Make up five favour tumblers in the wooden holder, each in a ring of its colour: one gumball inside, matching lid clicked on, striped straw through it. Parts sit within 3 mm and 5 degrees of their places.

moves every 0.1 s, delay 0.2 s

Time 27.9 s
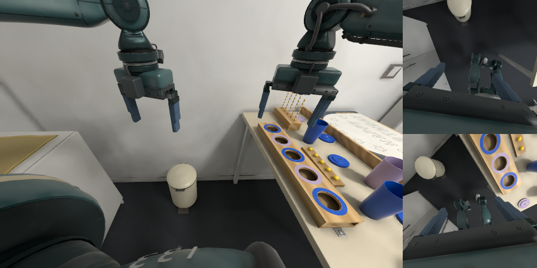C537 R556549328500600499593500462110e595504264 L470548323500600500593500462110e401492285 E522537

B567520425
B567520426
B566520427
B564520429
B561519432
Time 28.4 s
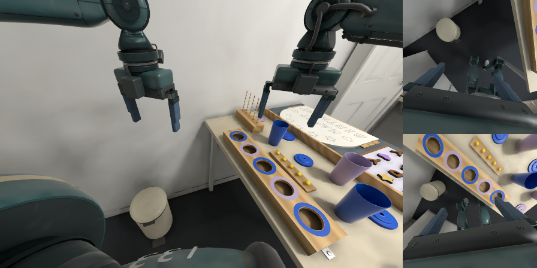C537 R556549328500600499593500462110e595504264 L470548323500600499593500462110e401492285 E522537

B558518435
B554517439
B549516444
B544515450
B539514456
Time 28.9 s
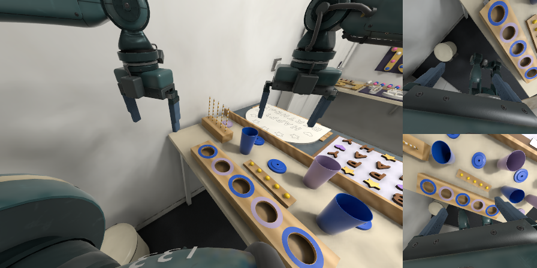C537 R556549327500600499593500462110e595504264 L470548323500600499593500462110e401492286 E522537

B534512462
B528510469
B521507476
B514505484
B508503491
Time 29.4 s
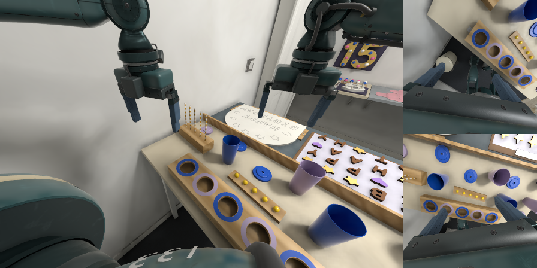C537 R556549327500600499593500462110e596504265 L470548323500600499593500462110e402492289 E522537

hold
hold
hold
hold
hold
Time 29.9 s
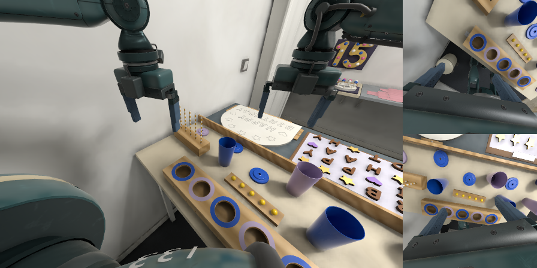C537 R556549328500600499593500462110e596504266 L470548323500600500593500462110e403492292 E522537

E499501
E484508
E457522
E430535
E420540
E434534
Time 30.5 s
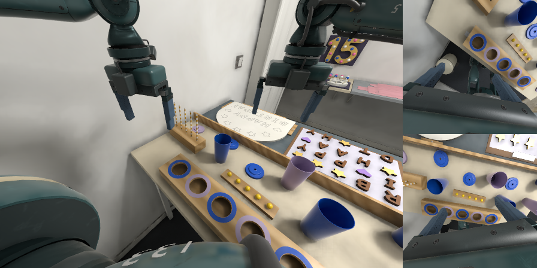C539 R550548331500600499595500469110e594504272 L464548321500600500595500468110e399491286 E518539

hold
hold
hold
hold
hold
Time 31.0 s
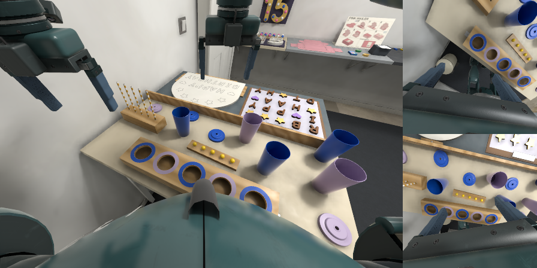C548 R517545343500600499600500499110e576501300 L438544308500600500600500499110e386488254 E500548

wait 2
R510510501500502500478 L494508514
R520521501500505500500 L488517528
R528529503500507500500 L485523538
R532532502500507500500 L483525541
R533534502500508500500 L484522536501500500500
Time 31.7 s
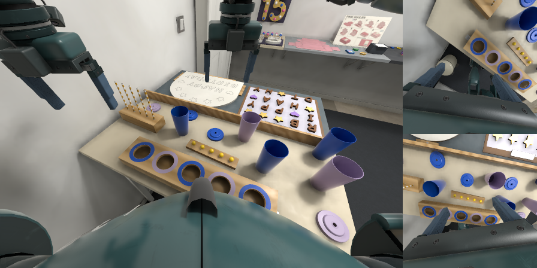C548 R520549344500600499600500496095e580503300 L435548313500600499600500499110e387489257 E500548

R533534502500508500500 L488517528
R533534502500508500500e526513491 L494509516
R532532502500508500500
R527527501500506500500
R520521501500504500500
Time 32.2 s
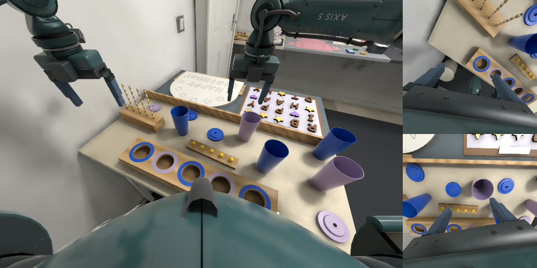C548 R538568344500600500598500480088e596511296 L428558330500600499600500499110e389492267 E500548

R510511501501503500500
hold
R500499500500500500500 L499500500
hold
hold
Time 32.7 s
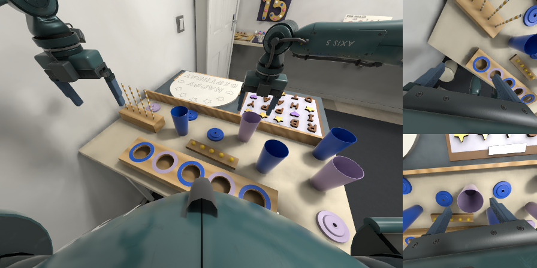C548 R547577345500600500596500473088e602515294 L428558330500600500600500499110e389492267 E500548

hold
R500517500
R501533499
R501534499
R500524500
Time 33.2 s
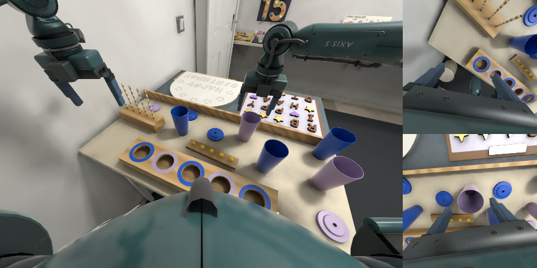C548 R547580345500600500596500473088e602517295 L428558330500600500600500499110e389492267 E500548

R499513500
hold
hold
hold
hold
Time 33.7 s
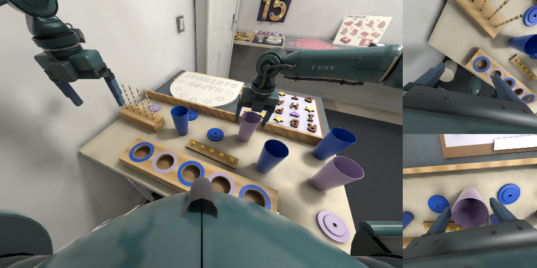C548 R547591345500600500596500473088e602522296 L428558330500600500600500499110e389492267 E500548

R500500500500500500476
hold
hold
hold
hold
hold
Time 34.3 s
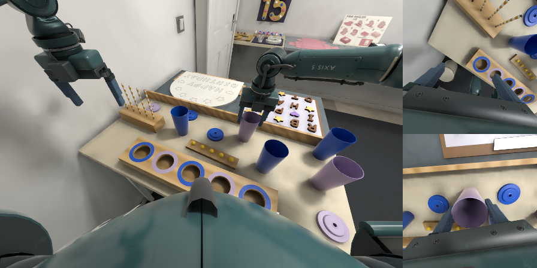C548 R547591345500600500596500473068e603522296 L428558330500600500600500499110e389492267 E500548

R496492498
R488479494e494486500
R475474488
R462480482
R453486479
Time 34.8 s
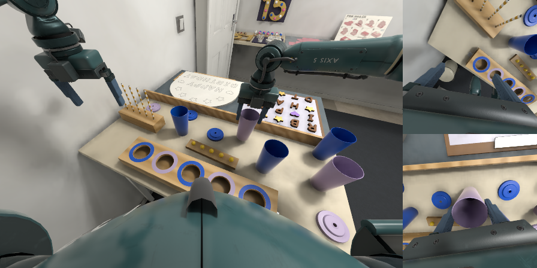C548 R543585343500600500596500473067e601519296 L428558330500600500600500499110e389492267 E500548

R451488477
R450490477e468487511
R450491477e464487511
R450492477e463490510
R450494477e461492509
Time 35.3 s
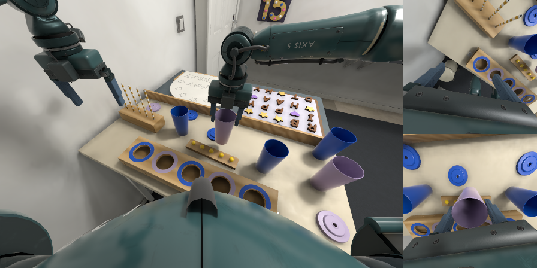C548 R517578331500600500596500473067e587512302 L428558330500600500600500499110e389492267 E500548

R450495477e459493507
R450497477e457495505
R450498477e455497502
R451499477e454498500
R455500479e458500498
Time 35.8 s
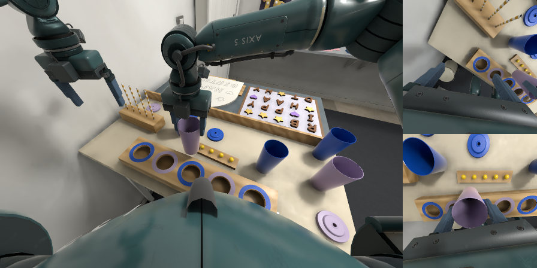C548 R489575319500600500596500473067e565507306 L428558330500600500600500499110e389492267 E500548

R462500483e464501497
R475500488e476501497
R490500495
hold
hold
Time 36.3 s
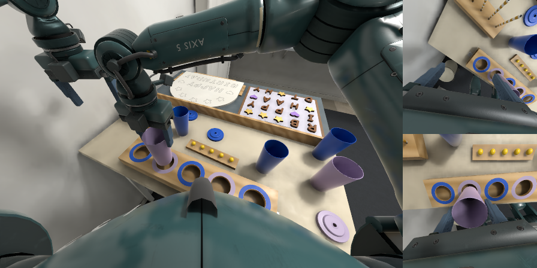C548 R470575309500600500596500473067e544507305 L428558330500600500600500499110e389492267 E500548

R500500500
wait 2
R499515500
R499530501
R499530501
R500522500
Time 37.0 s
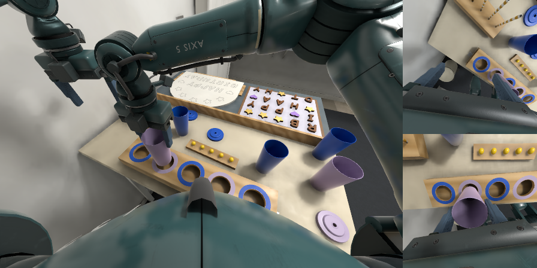C548 R469577310500600500596500473067e543508306 L428558330500600500600500499110e389492267 E500548

R500512500
R500504500
hold
hold
R500499500500500500521
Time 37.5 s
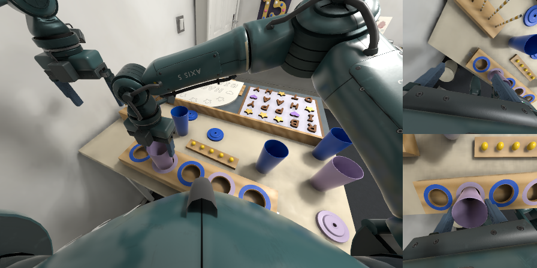C548 R469588310500600500596500473067e542513307 L428558330500600500600500499110e389492267 E500548

hold
hold
hold
R500498500
R501484500
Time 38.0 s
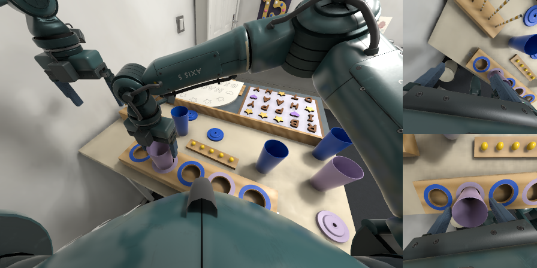C548 R469587310500600500596500473088e542513307 L428558330500600500600500499110e389492267 E500548

R505470500
R520470500500502500500
R536479500499503500500e536483497
R547489501499504500500
R551498501500504500500
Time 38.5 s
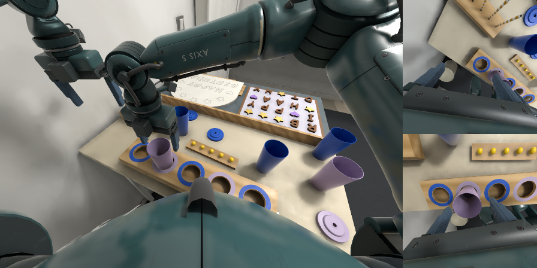C548 R473578310500600501596500472088e547508306 L428558330500600500600500499110e389492267 E500548

R553502501500505500500
R553502501500505499500
R553502500500505499500e549499487
R553502500500504500500e550501483
R553502501500504500500e549505480
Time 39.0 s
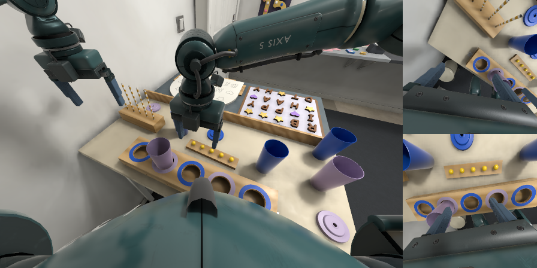C548 R501575310499600500593501464088e574505303 L428558330500600500600500499110e389492267 E500548

R553502501500505499500e547507477
R552501501500505499500e546509473
R552501501500504499500e544511470
R553502501499504499500e543514467
R552502501499505499500e539516466
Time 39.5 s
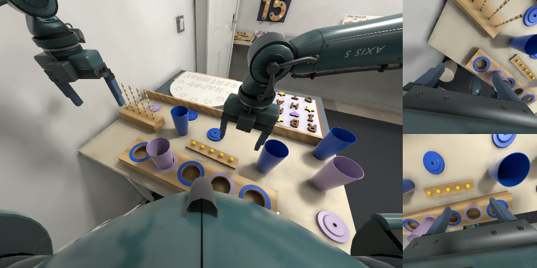C548 R530576310499600501590501456088e602508291 L428558330500600500600500499110e389492267 E500548

R543502500500504499500e530515470
R532501500500503500500e520511476
R518500501
hold
R500500500500500499500
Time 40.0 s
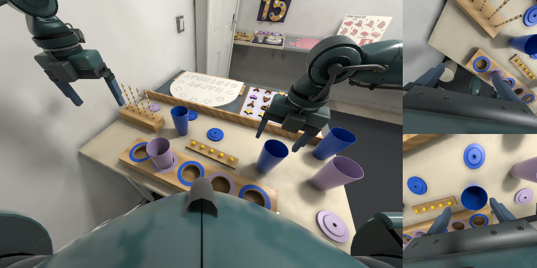C548 R555577310499600500586500450088e621516273 L428558330500600500600500499110e389492267 E500548

R500500500
hold
hold
hold
R500517499
R501533498
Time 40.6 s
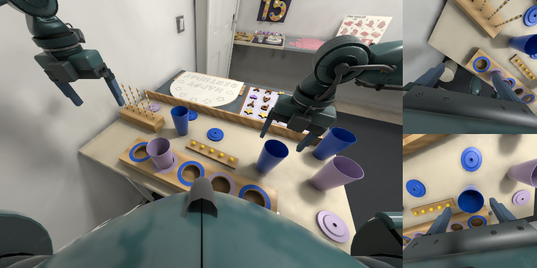C548 R557577310500600500586500449088e622516272 L428558330500600500600500499110e389492267 E500548

R501533498
R500524499501500500500
R500513500
hold
hold
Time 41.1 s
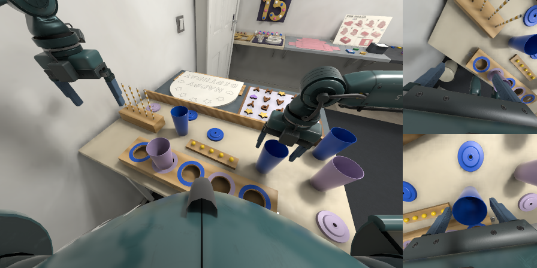C548 R557590309500600500586500449088e622521274 L428558330500600500600500499110e389492267 E500548

hold
hold
R500500500500500500477
hold
hold
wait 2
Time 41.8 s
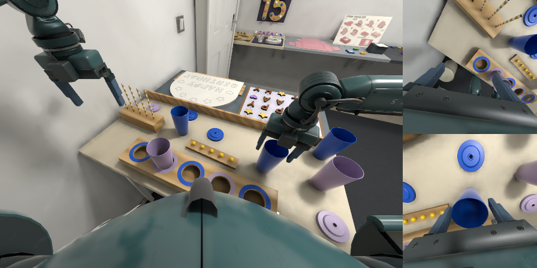C548 R557591309500600500586500449077e622522274 L428558330500600500600500499110e389492267 E500548

hold
R496492499
R490479498500502500500
R479472496500505500500e487480510
R466473494500508500500e476475520
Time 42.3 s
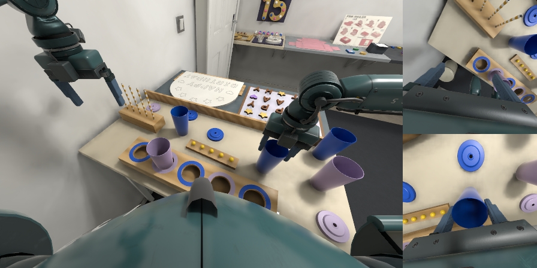C548 R556590309500600500586500449066e622521274 L428558330500600500600500499110e389492267 E500548

R456477493499510500500e469474526
R452481493499511501500e464476527
R451487493500512501500e460477526
R450494491500512500500
R449498491500512500500
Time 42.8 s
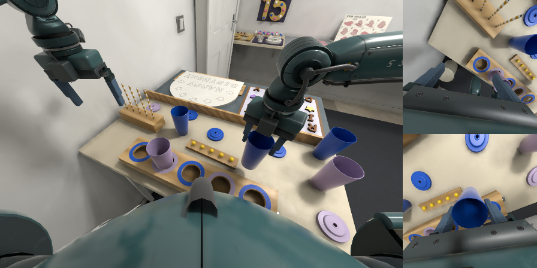C548 R537576306500600500577500437066e608508285 L428558330500600500600500499110e389492267 E500548

R449500492500512501500
R449501492500512501500e450489517
R450501492500512501500e448490513
R454500493500510501500e454493508
R463500494500508501500e463496505
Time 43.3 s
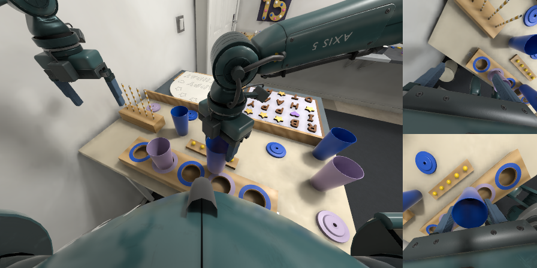C548 R509575302501600500561500420066e581500298 L428558330500600500600500499110e389492267 E500548

R476500496500506501500e476498502
R490500498
R498500500
hold
hold
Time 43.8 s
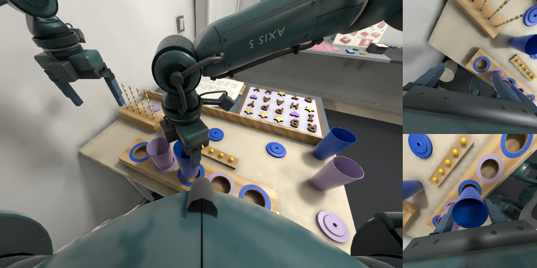C548 R492575299500600500549500413066e564497301 L428558330500600500600500499110e389492267 E500548

hold
R501516501500500499500
R501531502
R501532502
R500523500
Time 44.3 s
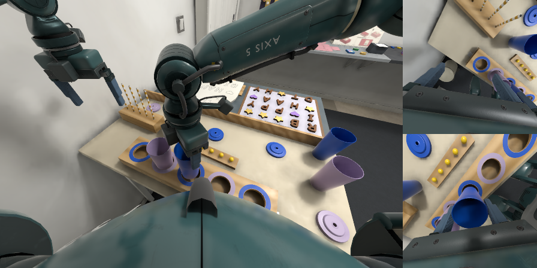C548 R492579300500600500549500413066e563499302 L428558330500600500600500499110e389492267 E500548

R500512499
hold
hold
R500500501500500500522
hold
R500500500
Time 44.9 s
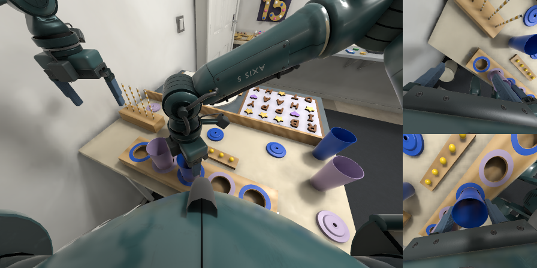C548 R492588300501600500549500413066e561503304 L428558330500600500600500499110e389492267 E500548

hold
hold
hold
R500497500
R501483500
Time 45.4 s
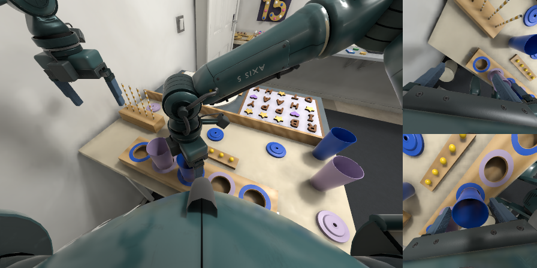C548 R492588300501600500549500413088e561503304 L428558330500600500600500499110e389492267 E500548

R504468502
R517465509e525485489
R532470516 L501500498
R542480521 L507500489
R547488524 L513500478
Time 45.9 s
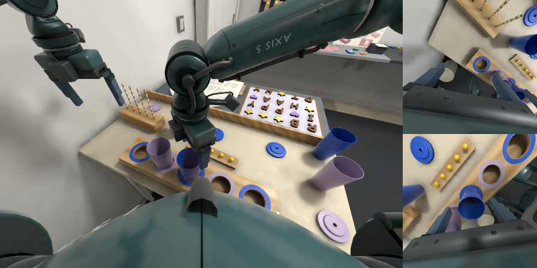C548 R498575303500600501549500413088e567499301 L428558330500600500600500499110e389492267 E500548

R549490525 L517500469
R549490525e542506483 L519500465
R549491525e538506481 L517500469
R548490525e535509481 L512500477
R548490526e531510482 L506500488
